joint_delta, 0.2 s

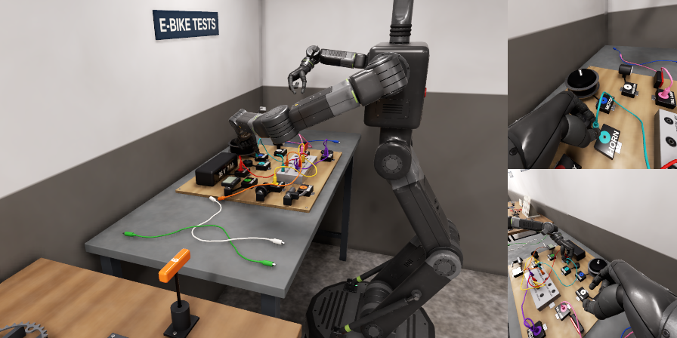R joints 63 76 -55 79 127 -78 -20, 431 -399 1114, -29 50 -82, 86 50 0, 11, tips 15 29 125, 15 65 126, 6 44 74, -10 41 66, -21 39 60. L joints 63 12 -77 59 95 -46 -4, 523 -78 911, -34 -34 -88, -71 70 1, 2, tips 14 -34 125, 16 -57 126, 7 -45 63, -10 -43 55, -22 -42 51. Torso joints 387. Base. Camera -58 1388 1421, 35 -87 -35, -93 -37 -2

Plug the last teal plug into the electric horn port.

R500500500500500500500501t500500500i500501500m500500499r500500500l501499499 L480504518496527493478498t502483494i502516494m500500500r500500501l500500500 B500500500
